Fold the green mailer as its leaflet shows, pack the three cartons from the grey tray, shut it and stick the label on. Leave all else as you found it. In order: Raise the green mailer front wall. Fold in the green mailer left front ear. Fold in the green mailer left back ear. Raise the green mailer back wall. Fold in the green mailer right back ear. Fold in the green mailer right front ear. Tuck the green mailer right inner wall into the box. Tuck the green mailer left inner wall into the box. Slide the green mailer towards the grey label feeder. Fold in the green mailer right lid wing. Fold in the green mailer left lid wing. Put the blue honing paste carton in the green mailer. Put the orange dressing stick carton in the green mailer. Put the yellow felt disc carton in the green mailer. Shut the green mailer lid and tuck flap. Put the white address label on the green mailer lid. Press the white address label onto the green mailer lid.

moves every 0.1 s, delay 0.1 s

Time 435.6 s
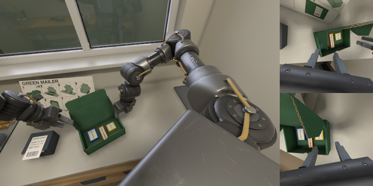C545 R475640348467594502563521575054e548552373 L417620321533592521590462520043e377537248

R513493515510463504500 L510482515490479489497
R511496515511463504500 L511482516490478490500
R509497517510464505493 L513482517489478490500
R499498521506468505500 L513482517489479490500
R486499525501473504496 L512481516490479490496
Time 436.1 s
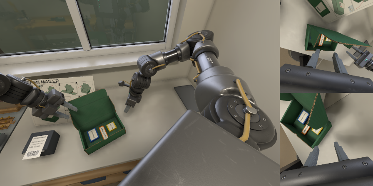C545 R480638357460592493504509600047e564552371 L424610330543588519567455560040e383538255

R471503527494485502500e475500505 L510481516490479489500
R460506527487498500496e459502506 L510482516490479489500
R455507527483504499500e450506506 L510483517490479490500
R455507525482505499505 L510485516490479490500
R457508516477507499500 L509488514490479490500
